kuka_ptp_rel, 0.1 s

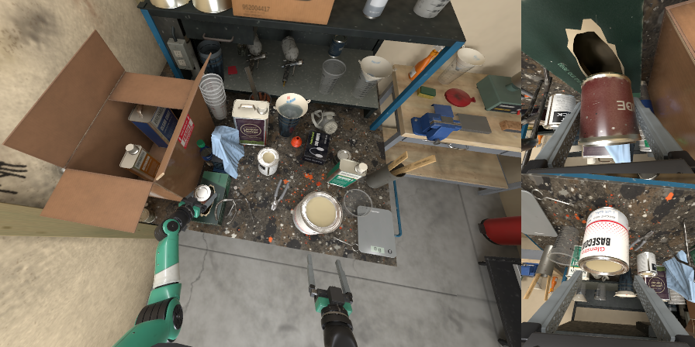R joints -1 -46 141 -1 -45 1, 229 -200 275, 76 0 -64, 0 100 0, 80. L joints 26 1 78 38 -44 -55, 411 284 134, 73 -12 -68, 16 99 0, 71. Torso joints 583. Base. Head 10 69. Camera 255 10 893, 36 6 -93, 17 -98 0

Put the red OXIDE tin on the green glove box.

L: PTP_REL {A1 -0.10, A2 0.70, A3 -2.09, A4 0.97, A5 1.15, A6 -1.25}
L: GRIP(61.2)
